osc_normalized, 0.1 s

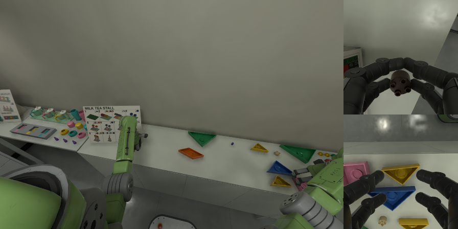R 417 -600 175, 0 0 -100, -1 100 0, 43, tips 19 -30 147, 18 29 146, -18 29 146, -18 -29 146. L 491 330 90, 1 1 -100, -97 -24 -1, 0, tips 18 8 141, 18 -2 139, -18 -20 146, -18 20 146. Base. Camera 114 13 819, 71 13 -70, 18 -98 0

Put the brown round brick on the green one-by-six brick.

[0.000, 0.000, 0.000, 0.000, 0.000, 0.000, 0.31, 0.000, 0.000, 0.000, 0.000, 0.000, 0.000, 0.000, 0.000, 0.000, 0.000, 0.000, 0.000, -0.003, -0.147, 0.011, 0.000, 0.005, 0.204, 1.00, 0.000, 0.000, 0.000, 0.000, 0.000, 0.000, 0.000, 0.000, 0.000, 0.000, 0.000, 0.000, 0.000, 0.000, 0.000]
